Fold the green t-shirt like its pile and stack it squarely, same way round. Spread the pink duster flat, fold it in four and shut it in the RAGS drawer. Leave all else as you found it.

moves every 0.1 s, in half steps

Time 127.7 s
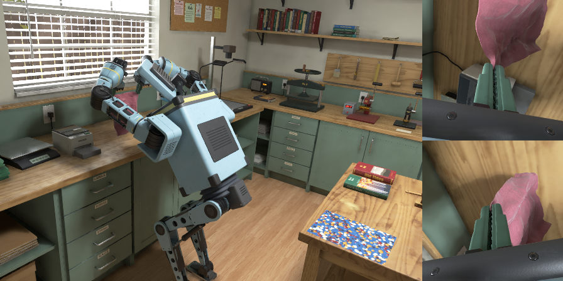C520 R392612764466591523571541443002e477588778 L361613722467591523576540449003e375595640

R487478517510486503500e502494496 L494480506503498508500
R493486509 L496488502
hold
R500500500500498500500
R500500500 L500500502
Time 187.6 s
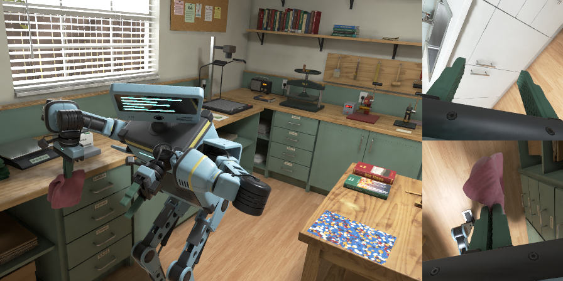C520 R382638513487599505419486557003e349598573 L449632453459548422499585553070e541619464

L513496487507478515505
L513494489507476517500
L513494489508476519503
L515494487508476519500
L515494487508474519503e496498498
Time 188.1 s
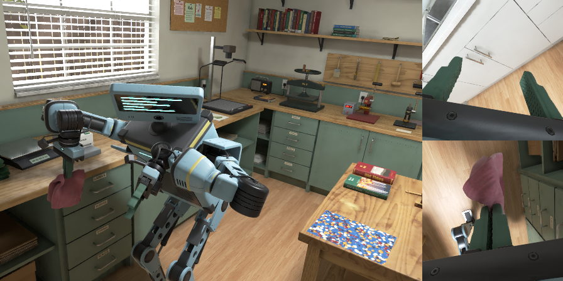C520 R382638513487599505419486557003e349598573 L453630449469548418472578556078e539620463

L515494487508474519500e494496498
L515494487510474519503e492500499
L515494487510474519500e494500498
Re500500500 L515494487510474519504e496488500
L515494487510474519500e500478504
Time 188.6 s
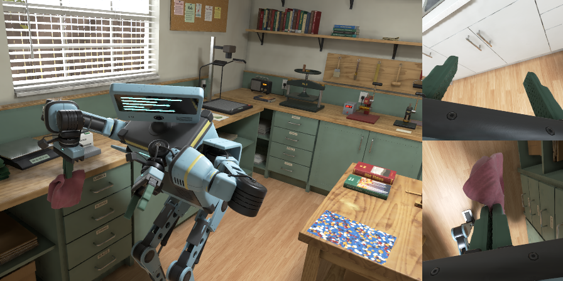C520 R382638513487599506419486557003e349598573 L458629446480550416445565552088e538618463

L515494489508474519503e498478504
L515496489508472519500e498476504
L515494487510472521503e502478504
L515496487510474521500e506478506
L515496489510474519503e508476505
